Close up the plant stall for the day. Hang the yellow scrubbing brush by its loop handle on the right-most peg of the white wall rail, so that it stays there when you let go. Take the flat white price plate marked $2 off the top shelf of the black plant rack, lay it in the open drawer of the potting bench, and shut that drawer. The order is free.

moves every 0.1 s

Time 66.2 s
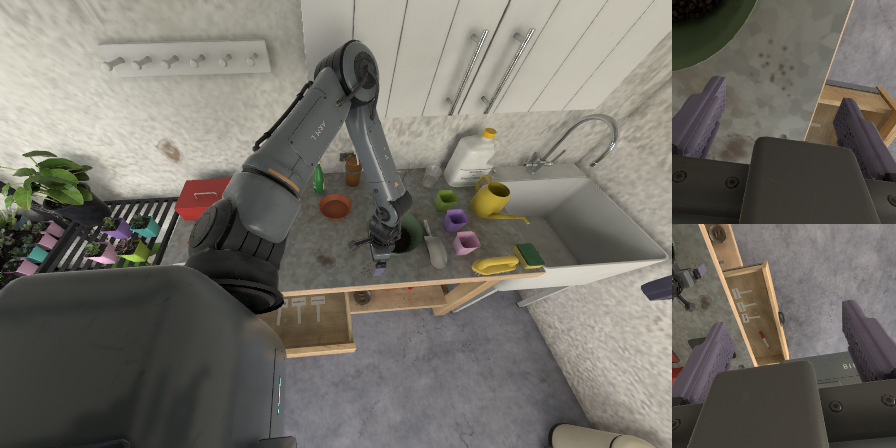C557 R553540246500600500507500400094e511499183 L532683334500600500507500400094e503549360

hold
L502491496499502500500
L507478491498504499500
L510469487498505498500
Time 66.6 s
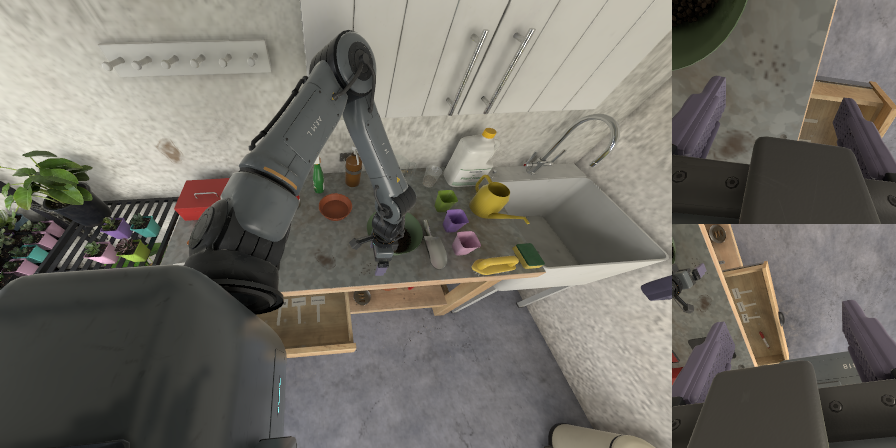C557 R553540246500600500507500400094e511499183 L534677331501600498503498400094e501546360

L510467486498506498500
L507476490498505499500
L502490496
hold
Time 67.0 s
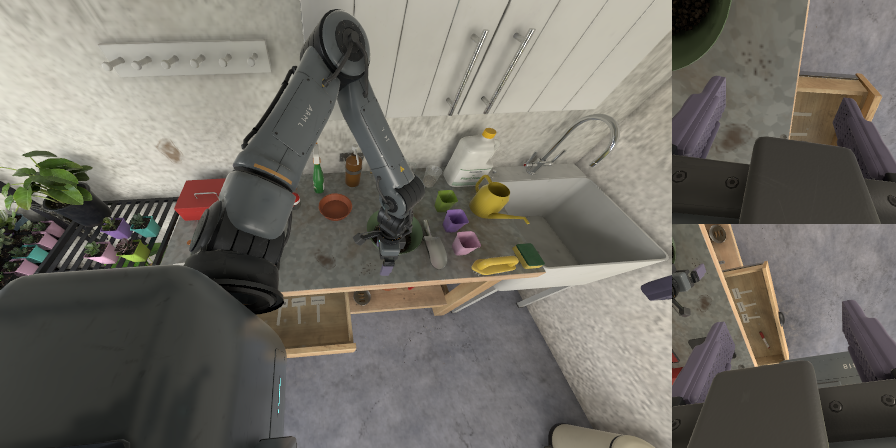C557 R553540246500600500507500400094e511499183 L536669328502600496497496400094e498540360

hold
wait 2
B501499499
B506491495
B515479489
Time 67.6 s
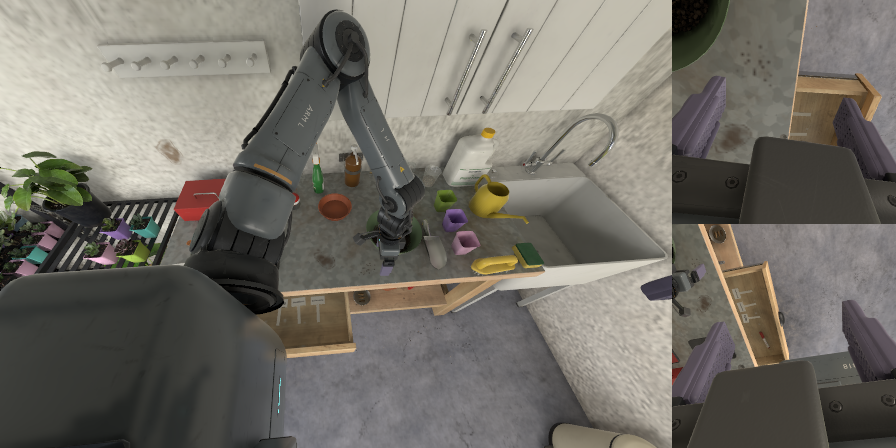C556 R553540246500600500507500400094e511499183 L536669328502600496497496400094e498540359

B521471485
B522471485
B515479489
hold
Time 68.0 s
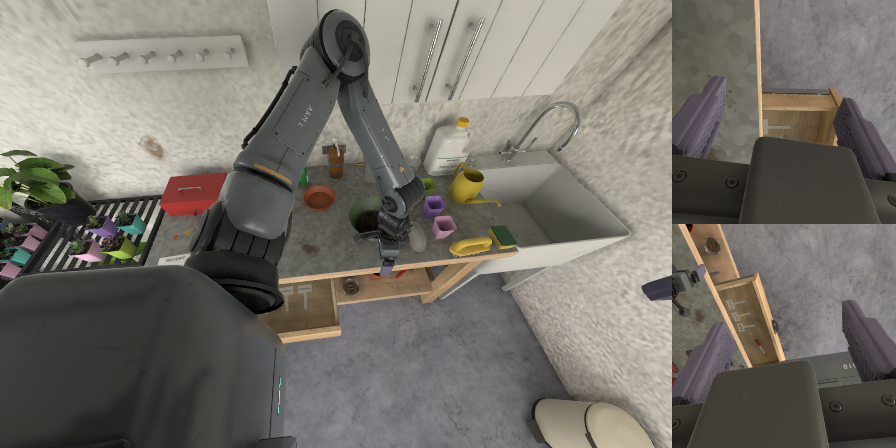C557 R553540246500600500507500400094e510499184 L536669328503600496497496400094e497540360

hold
hold
hold
hold
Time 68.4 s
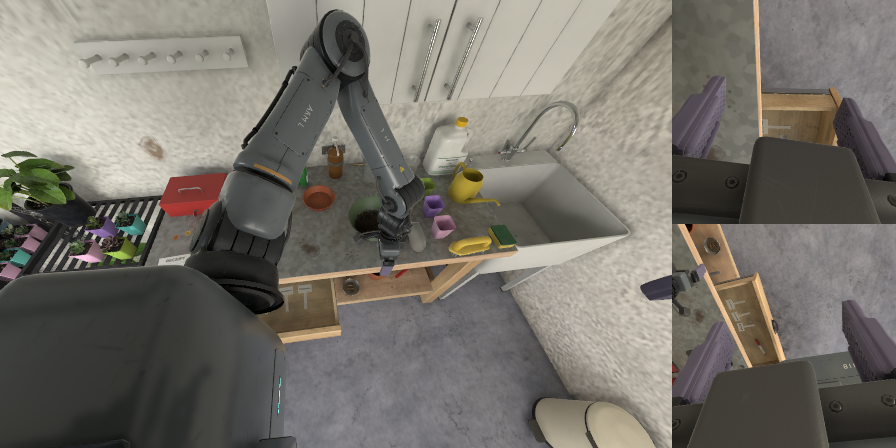C557 R553540246500600500507500400094e511499183 L536669328502600496497496400094e498540360

hold
L509490517499497492500
L517480533499494485500
L519477538499494483500e444501517
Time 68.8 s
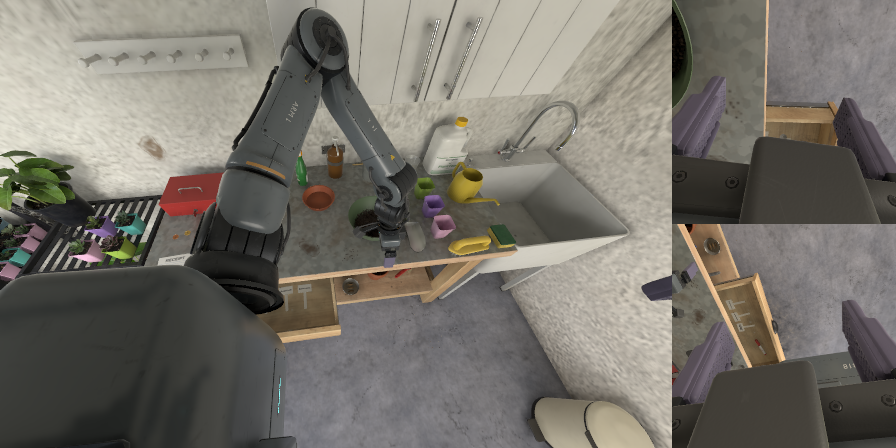C557 R553540246500600500507500400094e511499183 L540664335514599495501495400094e486541364

L522479535498494482500e454498509
L526485532498494481500e465501506
L528492529498494482500
L533502522497495482500
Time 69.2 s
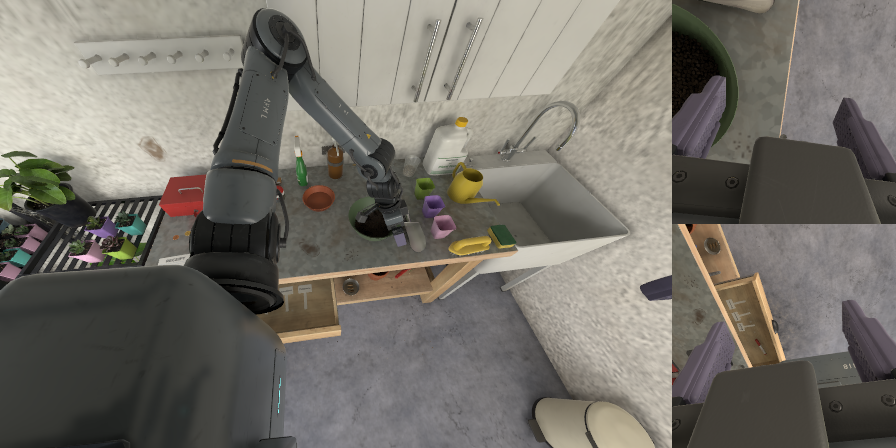C557 R553540246500600500507500400094e511499183 L551658349541591494508490401094e470542368

L538511516496496482500
L543520510497496483500
L547524505498496484460
L542520502500496488460
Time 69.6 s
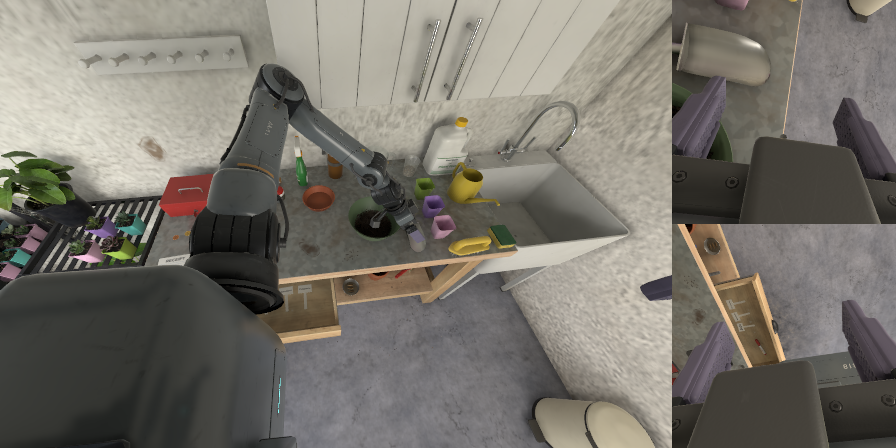C557 R553540246500600500507500400094e511499183 L570665354563577493510482402094e466568374

L535514501502496492460
L535510500504496494500
L542509496507496496500
L548507493510495499466
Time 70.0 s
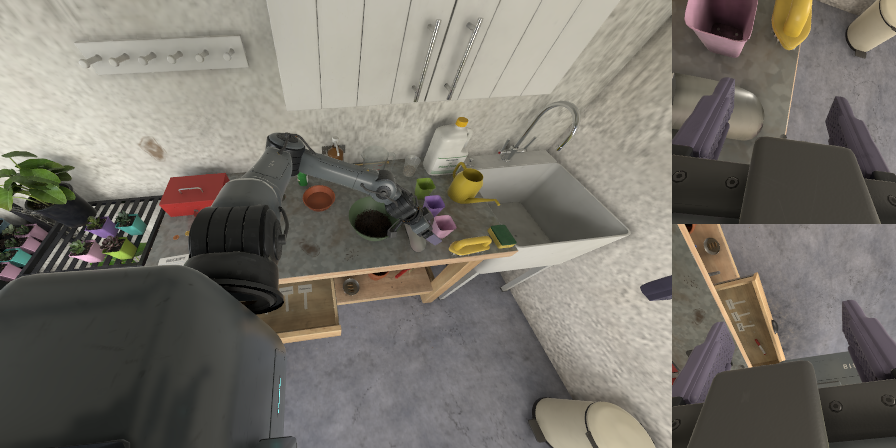C557 R553540246500600500507500400094e511499183 L586671354570571501514487402073e466602369

L549508493511495501500
L545512496509497501500
L537520501505498501500
L529524504
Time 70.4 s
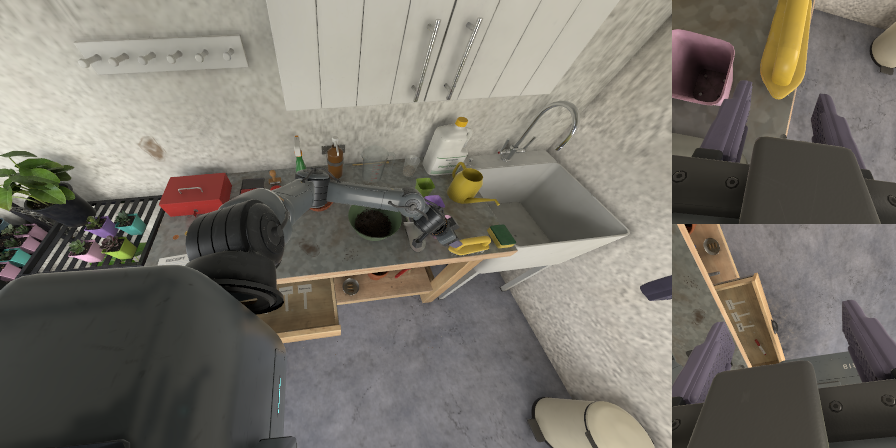C557 R553540246500600500507500400094e511499183 L606676352569571513519500402053e483619358

L516516504
L505506503
hold
hold
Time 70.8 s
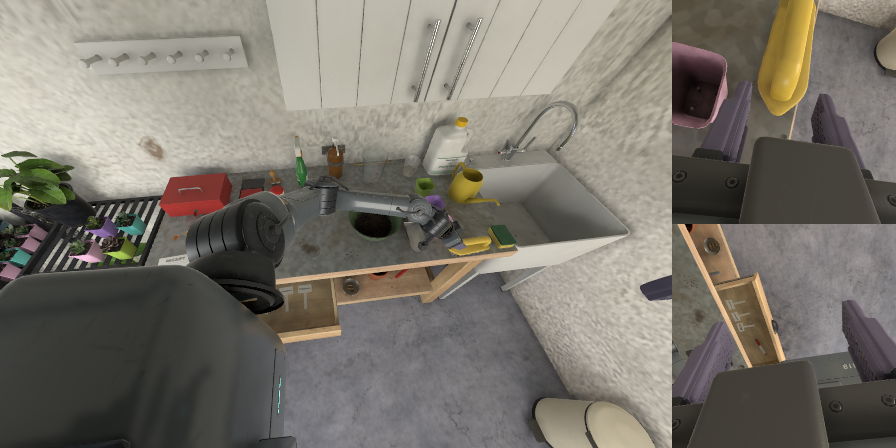C557 R553540246500600500507500400094e511499183 L611681353569571514520500402053e487622354

L499500500
hold
L507503502500501500500
L521508503500502499500
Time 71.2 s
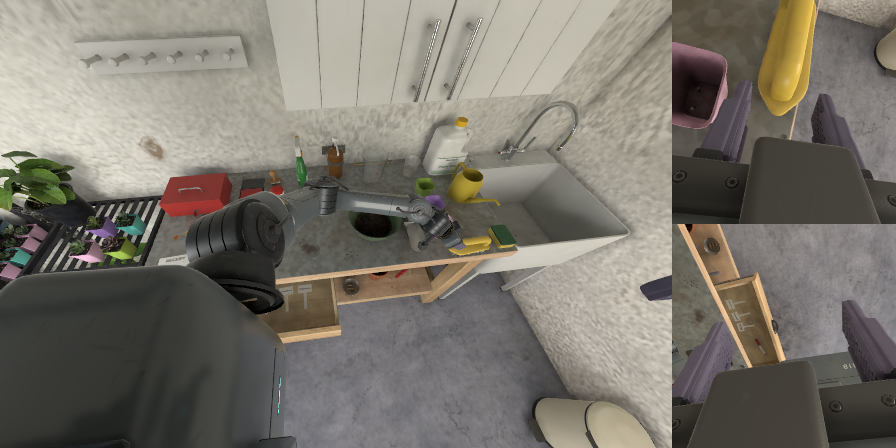C557 R553540246500600500507500400094e511499183 L612681353569571513519500402053e488622354

L531511503500503499500
L532511503501503500500
L528512503501502500500
L525512503500501500500
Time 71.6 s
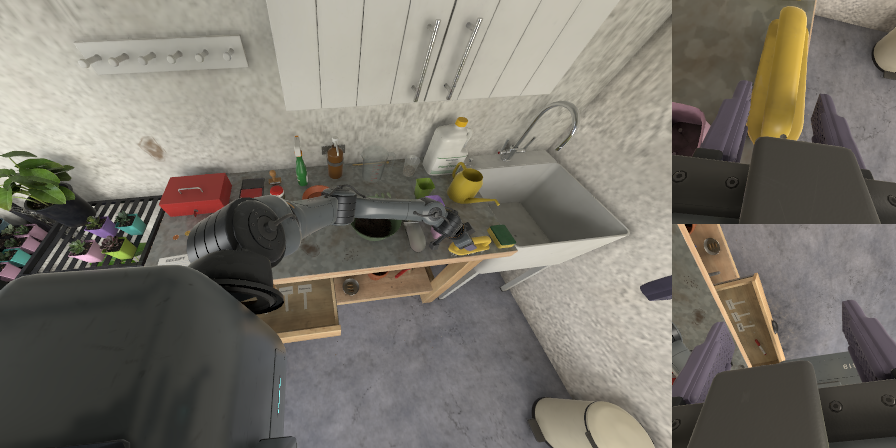C557 R553540246500600500507500400094e511499183 L625686354570570511515500401053e501623346

L521511503500501500500
L519509503
L513507502500500500460
L506503501500500500460
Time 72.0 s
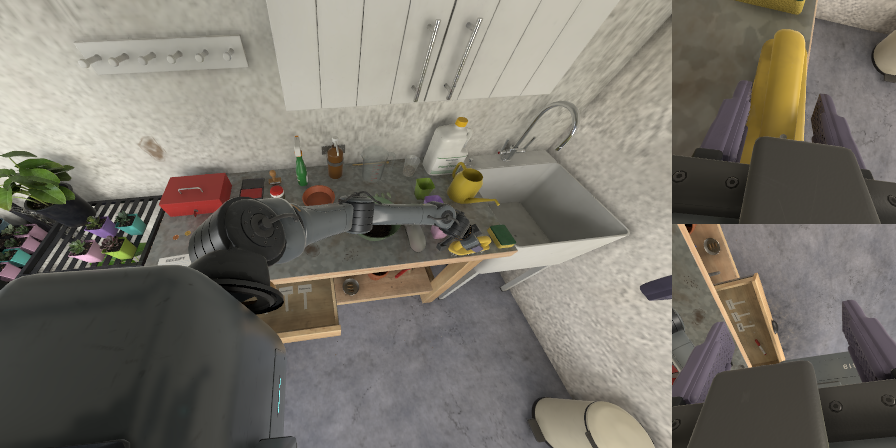C557 R553540246500600500507500400094e511499183 L633691355570570510514500401053e512622339

L502501501500500500460
hold
hold
L500500500500500500461
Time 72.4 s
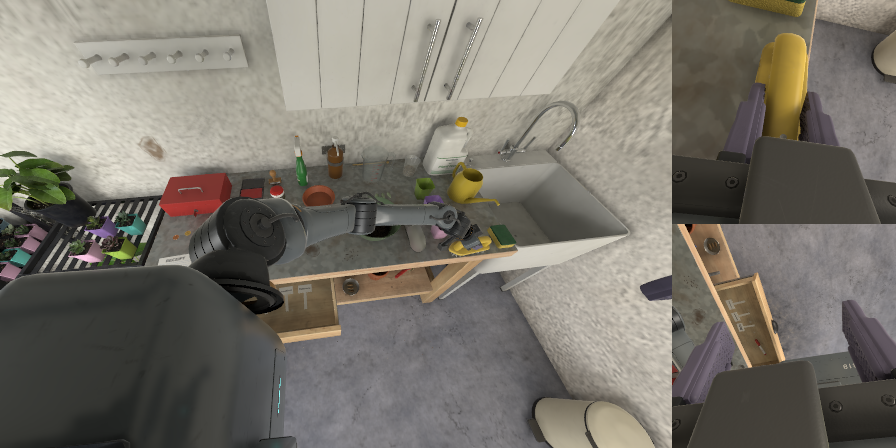C557 R553540246500600500507500400094e511499183 L634691356570570510514500401030e513622338

hold
hold
hold
L497482500
L495463499
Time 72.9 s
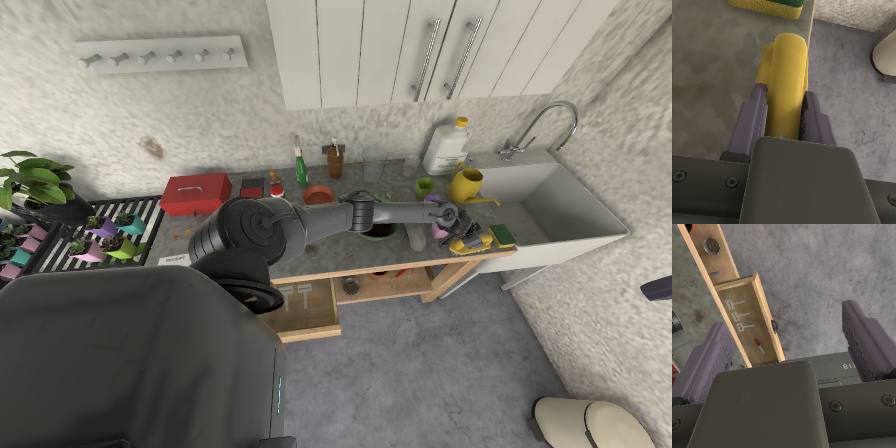C557 R553540246500600500507500400094e511499184 L633686355570571510514500401030e511621340

L495453500
L495453499e488488519
L491454498500499498500e486489520
L487454498500499496500
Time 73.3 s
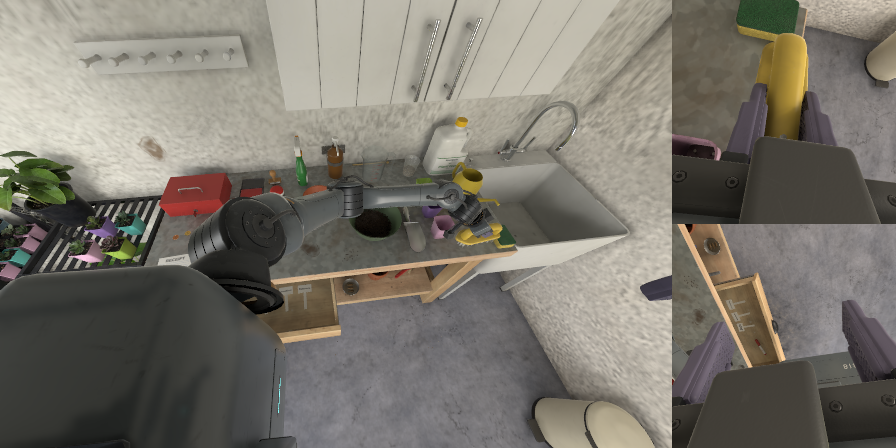C557 R553540246500600500507500400094e511499183 L629665355571569511515500401030e504617348

L480457497501500494500
L475458496501501491500
L470458496501501489500
L470460495501501489500
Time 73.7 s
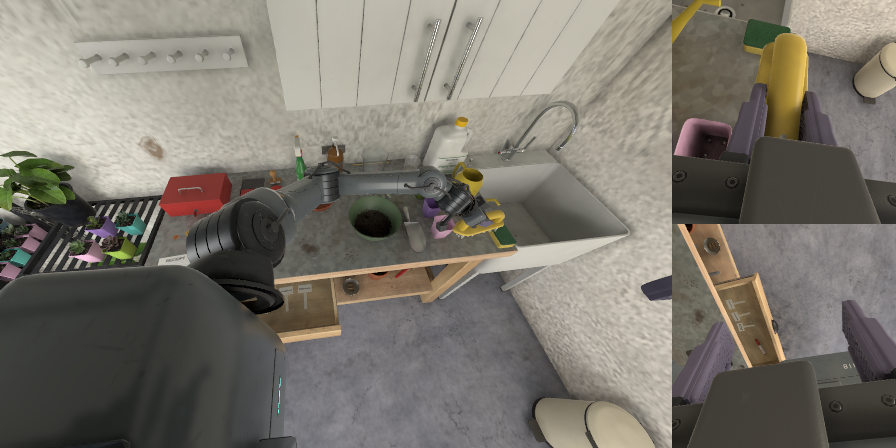C557 R553540246500600500507500400094e511499183 L618647353580559512514500401030e489614359

L481475496500501493500
L494491498
L501498499500500499500
hold
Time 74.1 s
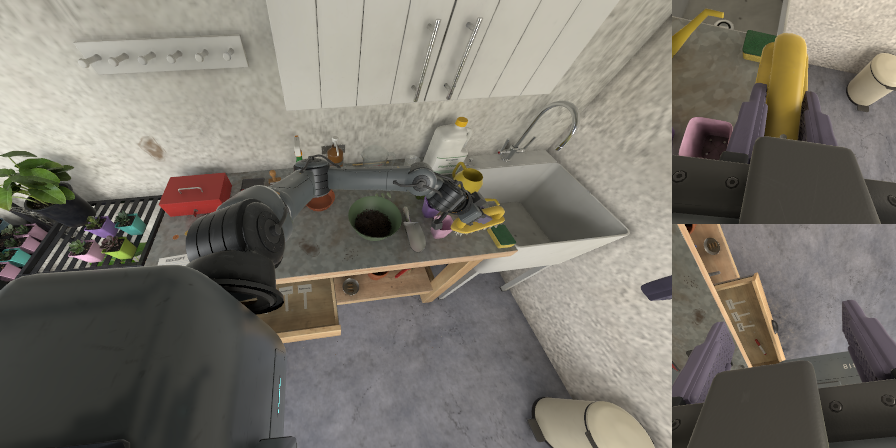C557 R553540246500600500507500400094e511499183 L614643352583555511514499401030e482611362

hold
hold
B495501500
B487504500
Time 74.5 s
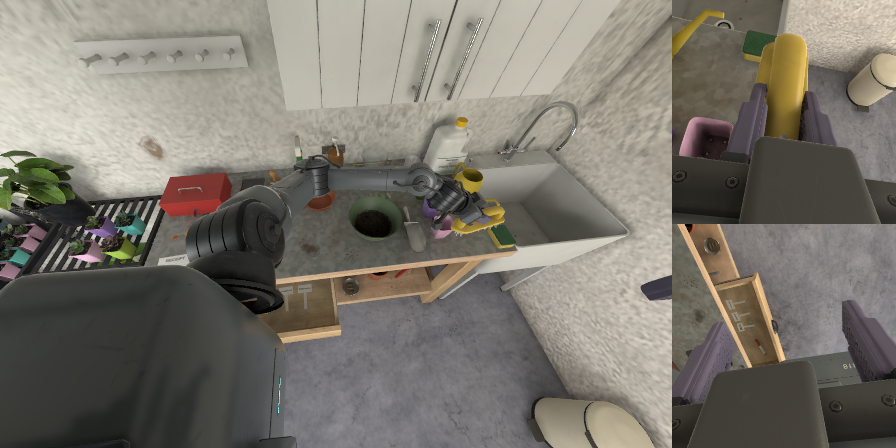C557 R553540246500600500507500400094e511499183 L615643352583555511514499401030e483611362

L498501501 B478507499
B470509499
B462510498
B455512498
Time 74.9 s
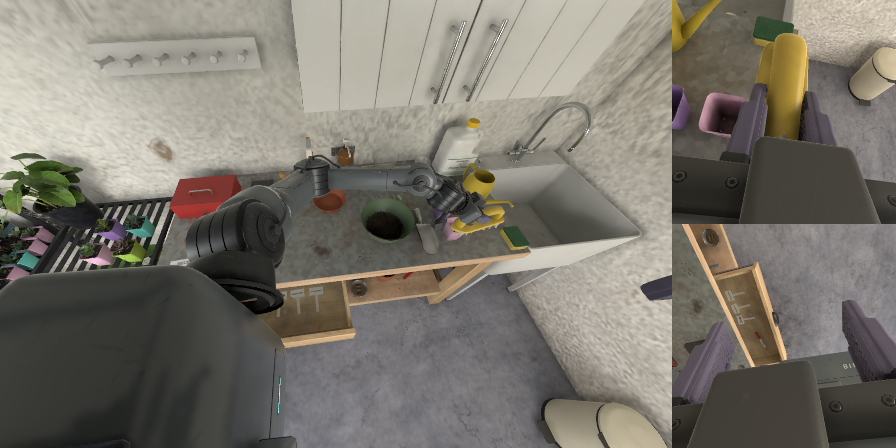C557 R553540246500600500507500400094e513499183 L615643352583555511514499401030e485611362

B449515498
B444517498
B440517498
B437518498
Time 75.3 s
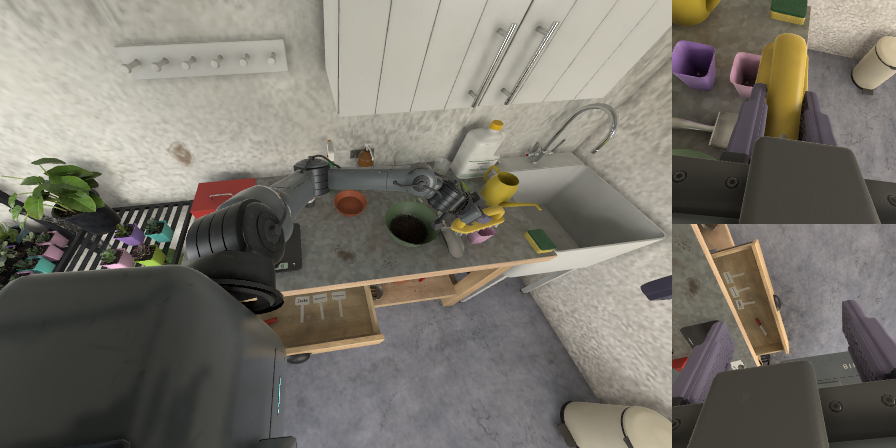C557 R553540246500600500507500400094e514499183 L614643353583555511514499401030e486611362

B435519497
B435519497
B436518498
B438517498
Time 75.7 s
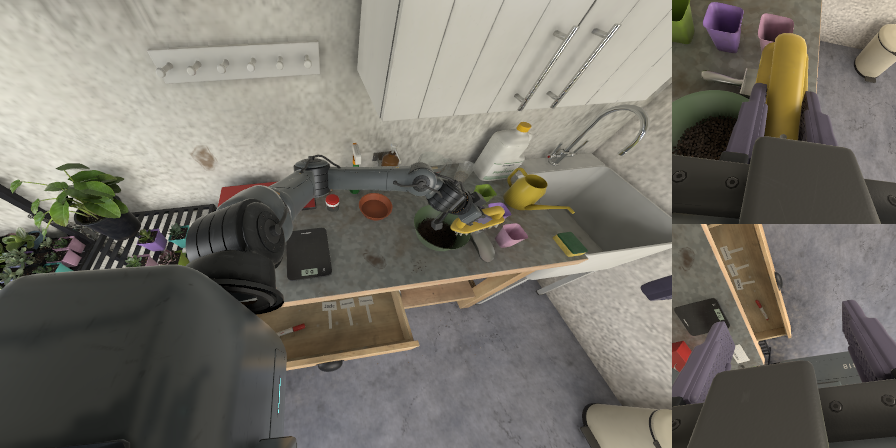C557 R553540246500600500507500400094e514499183 L614643352583555511514499401030e486611362

B441517498
B446516498
B451514498
B458512498
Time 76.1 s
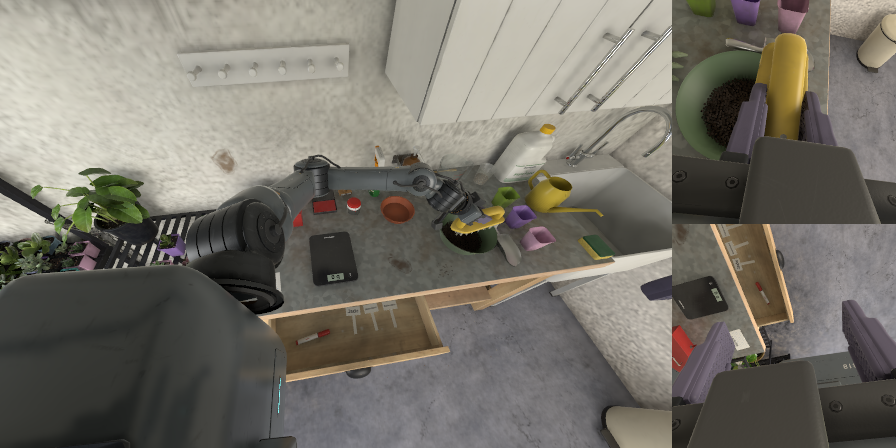C557 R553540246500600500507500400094e513499183 L614643352583555511514499401030e485611362

B465510499
B472508499
B481506499
B490503499
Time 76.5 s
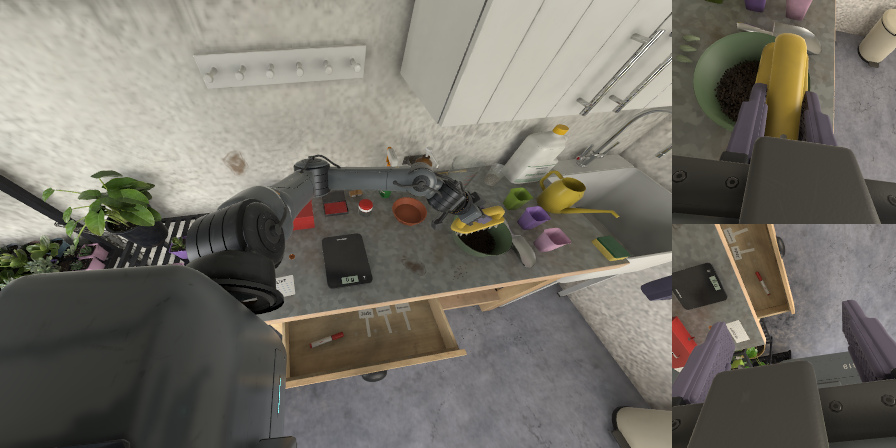C557 R553540246500600500507500400094e511499183 L614643352583555511514499401030e483611362

hold
hold
hold
hold
hold
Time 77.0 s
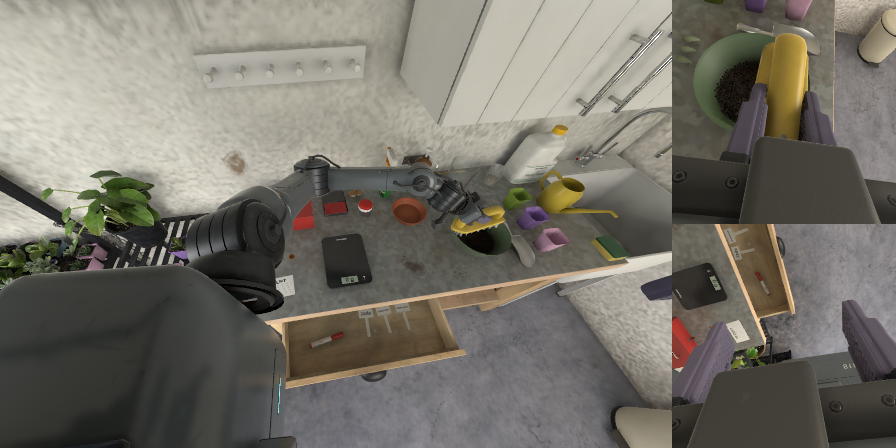C557 R553540246500600500507500400094e511499183 L614643352583555511514499401030e482611362

hold
R500499500 L500498500
R500494500e500495500 L500494500e500494500
R500488500e500487500 L500488500e500488500
R500482500e500481501 L500482501e500482500
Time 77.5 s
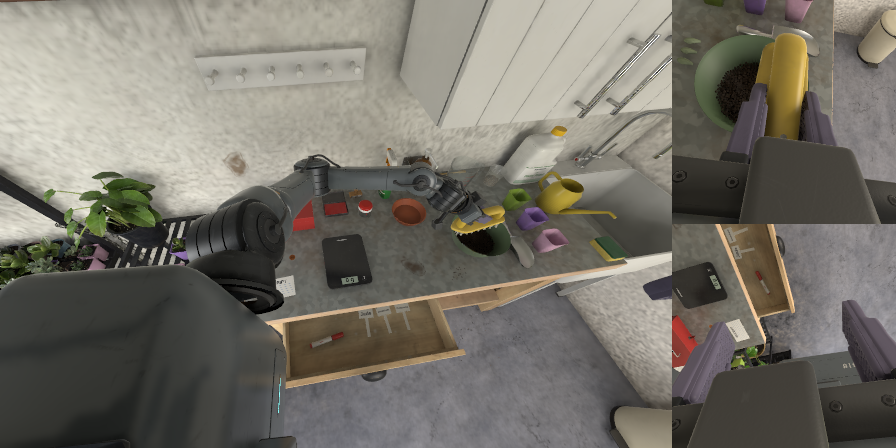C557 R553540246500600500507500400094e511499183 L614642352583555511514499401030e482611362

R500478500e501479499 L500477500e500479500
R500473500e502479497 L500473500e501477501
R501475500e501480498 L500475500e501478501
R501479500e500480500 L500479500e500480500
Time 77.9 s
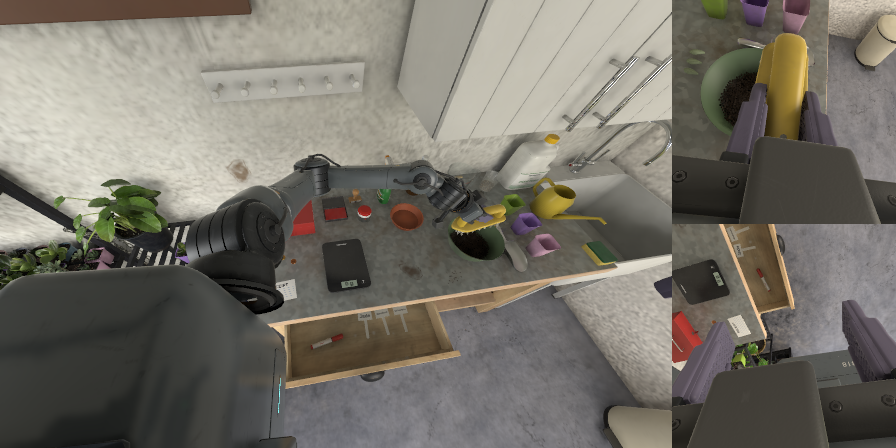C557 R553538246500600500507500400094e511499182 L614641352583555511514499401030e482611363

R500481501e500480501 L500481500e500480500
R500480501e500480501 L500480500e500480500
R500480500e500480500 L500479501e500480500
R500480500e500480500 L500480500e500480500
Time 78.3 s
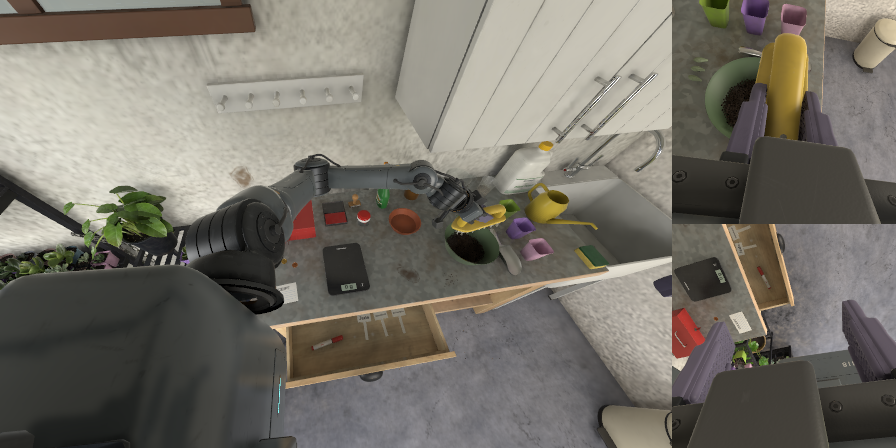C557 R553538246500600500507500400094e511499182 L614641353583555511514499401030e482611363

R500481500e499480501 L500481500e500480500
R500481500e500480501 L500480500e500480500
R500480500e500480500 L500479500e500479500
R500480500e500480500 L501479500e500480500
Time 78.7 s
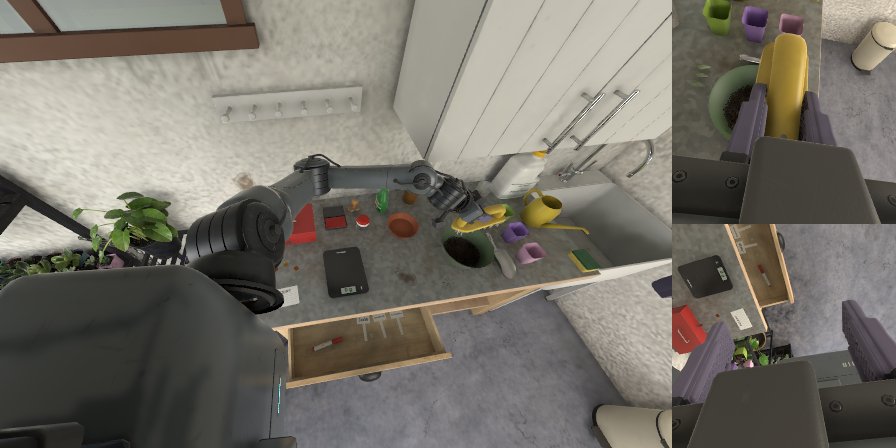C557 R553538246500600500507500400094e511499182 L614641352583555511514499401030e482611363

R500481500e500480501 L500481500e500480500
R500485500e498480503 L500486500e499481499
R500492500e498486504 L500492500e499488499
hold
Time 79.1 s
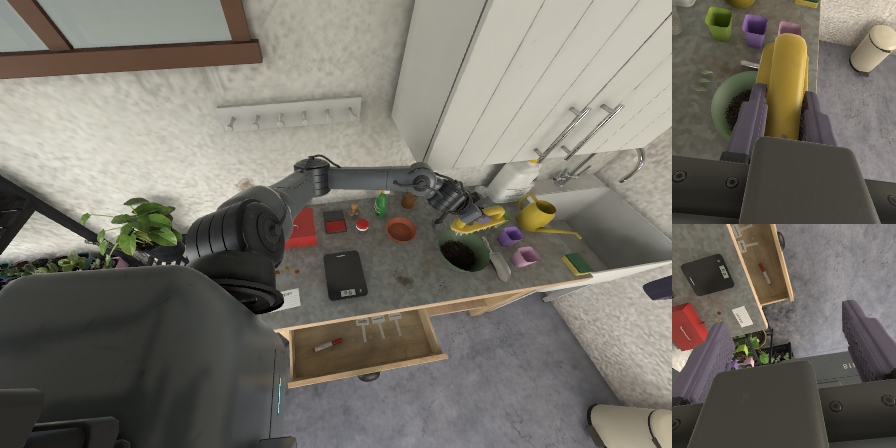C557 R553540246500600500507500400094e511499183 L614643353583555511514499401030e482611362

hold
hold
hold
hold
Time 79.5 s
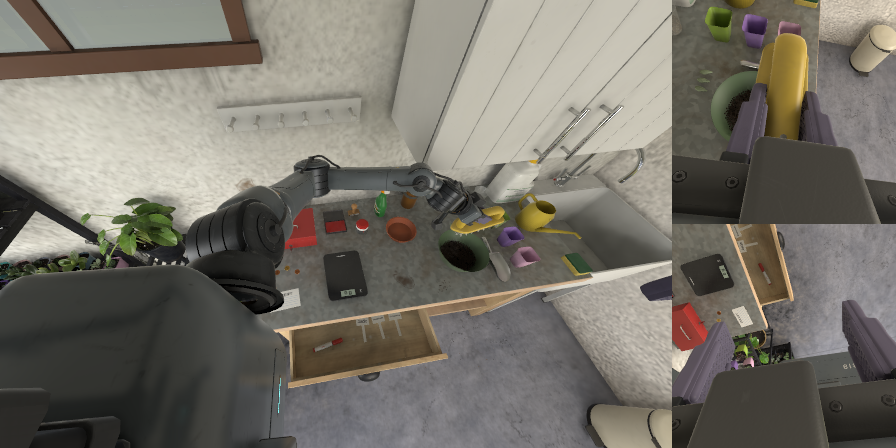C557 R553540246500600500507500400094e511499183 L614643352583555511514499401030e482611362

L477505504501503505500
L455512507503505509500
L446515510504506511500
L447515509503506511500
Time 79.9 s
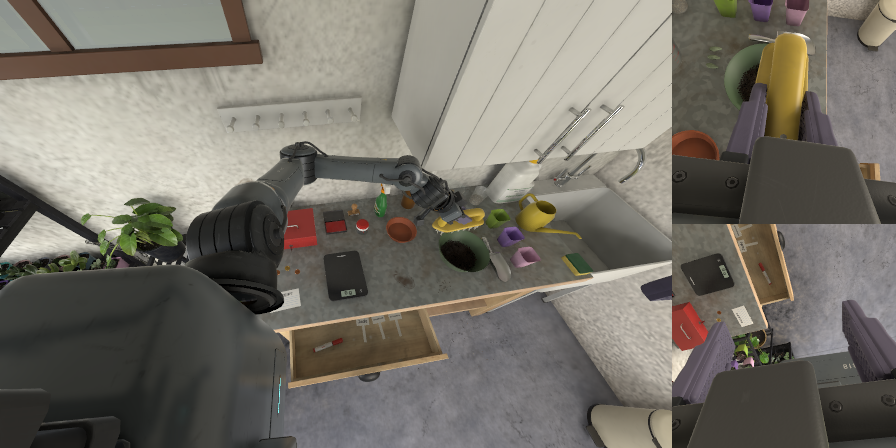C557 R553540246500600500507500400094e511499183 L599647355577563509508504400030e472602368

L450513509503506511500e475442517
L454511507503506511500e486429513
L456508508503505511500e496417506
L454506512502504512500e502418498
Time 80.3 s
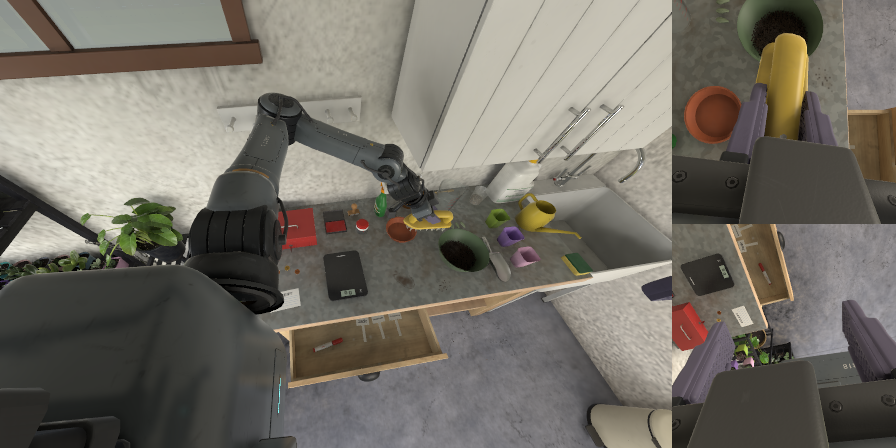C557 R553540246500600500507500400094e511499183 L578652359566575506498509400030e465571374

L454500517502502512500e499432492
L457493521502500513500e497446489
L462485525502498514500e497454487
L466479528502496515500e498460486
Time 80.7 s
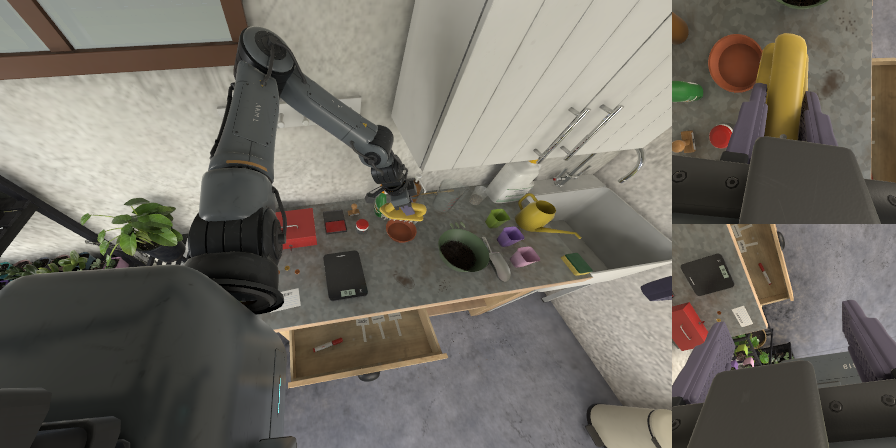C557 R553540246500600500507500400094e511499183 L559650368550586508496512401030e464545370

L469474531501494516500e499465486
L472469533501493516500e501467485
L473466535502493516500
L472466535502493516500
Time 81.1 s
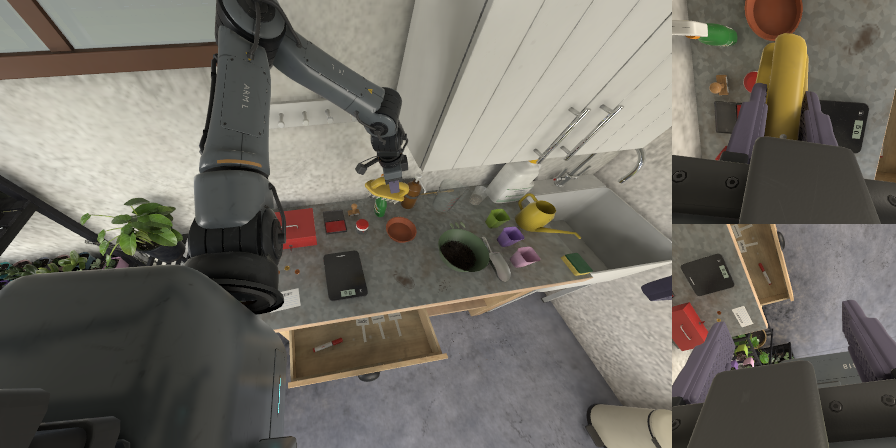C557 R553540246500600500507500400094e511499183 L546637382527595514502514401030e464530363

L472466535501493516500
L473466534501493516500
L473466535502492516500e522479483
L473466536502492515500e527481482
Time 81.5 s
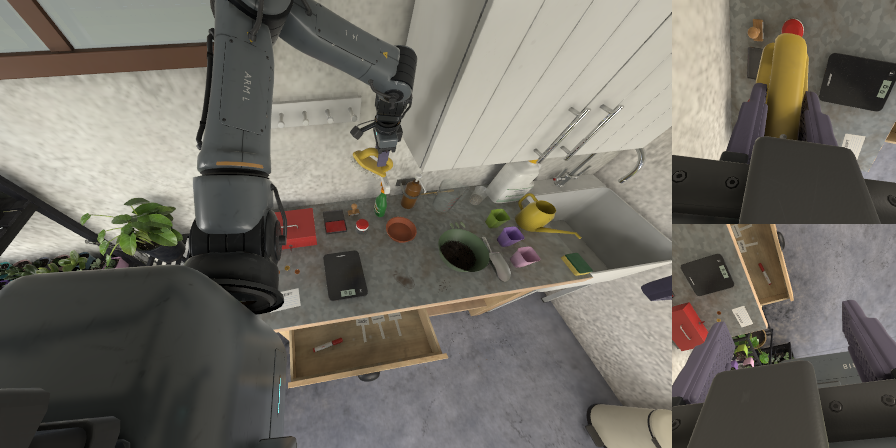C557 R553540246500600500507500400094e511499183 L533622398502598518510517402030e470520356

L476472536501494513500
L480480537501496510500
L485490538501497506500
L490499540501499503500
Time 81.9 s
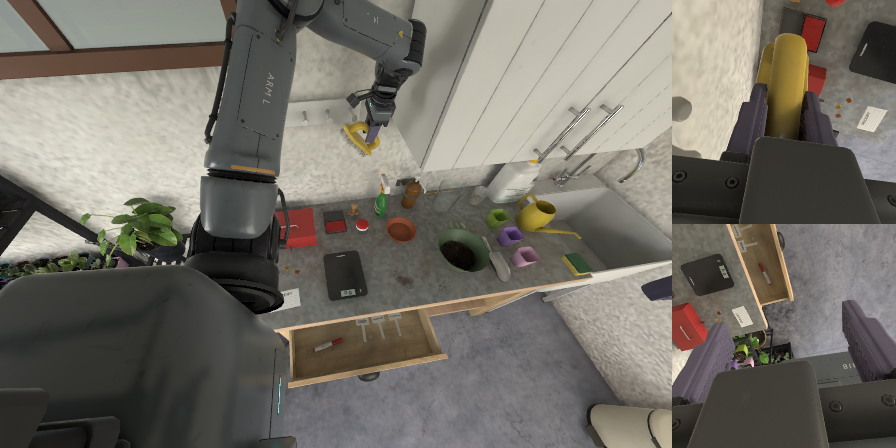C557 R553540246500600500507500400094e511499183 L525613414486597518514520403030e481519352

L494502530
L498501514
hold
hold
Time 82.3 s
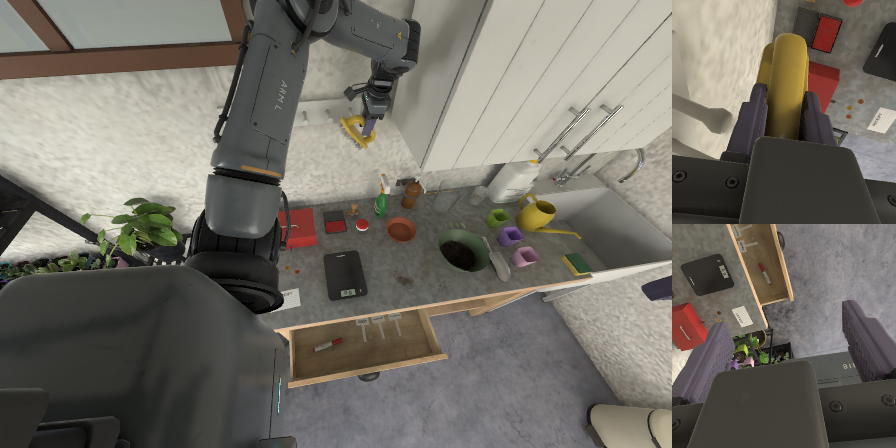C557 R553540246500600500507500400094e511499183 L523614422485597519514521403030e484522354

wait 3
L501500499
hold
hold
L500499502
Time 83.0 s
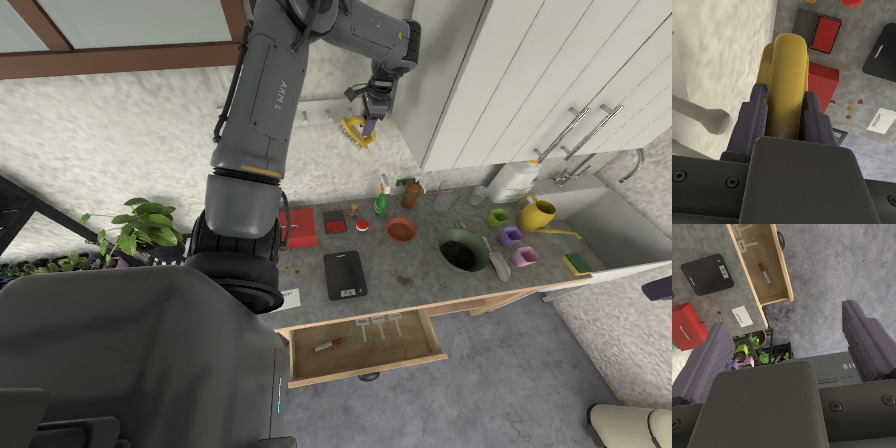C557 R553540246500600500507500400094e511499183 L523614422485597519514521403030e484522354

L500500509500500501500
L499501517500500502500
L498502522501501502500
L497502523
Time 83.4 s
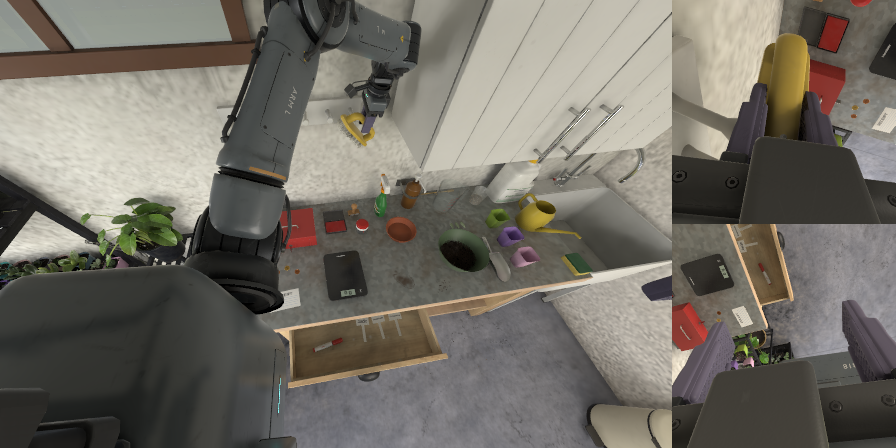C557 R553540246500600500507500400094e511499183 L523615428483597519514521403030e489526355

L498500523
L497502522
L496503522
L497503520
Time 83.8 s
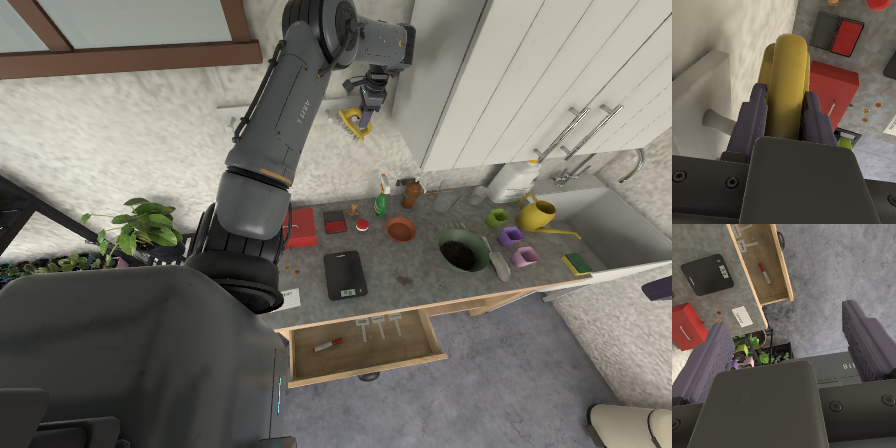C557 R553540246500600500507500400094e511499183 L522616438483597519513522403030e493532358

L498505514
L499507508500500500516
L499506504
hold
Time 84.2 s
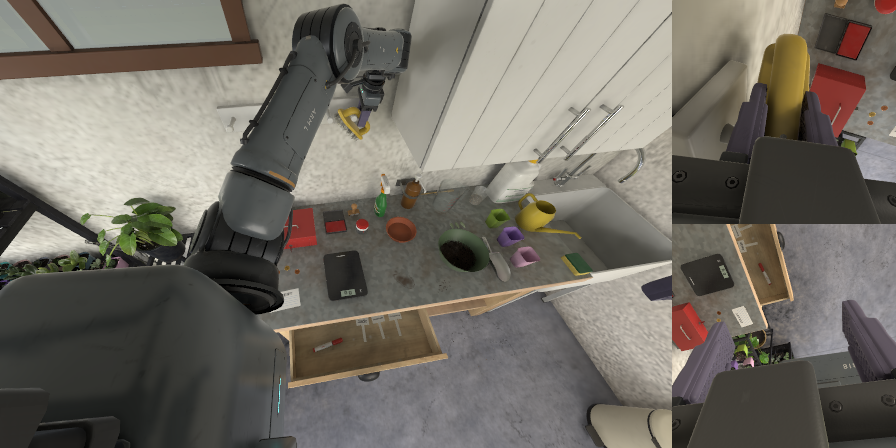C557 R553540246500600500507500400094e511499183 L521618442483597519513521403030e495537359

L500501500
hold
hold
hold
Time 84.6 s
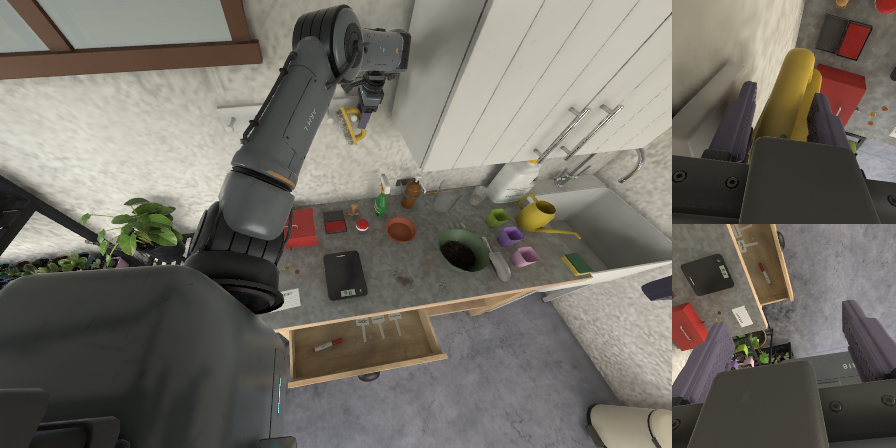C557 R553540246500600500507500400094e511499183 L521618442483597519513522403046e495537359

hold
hold
L502486497
L505472494
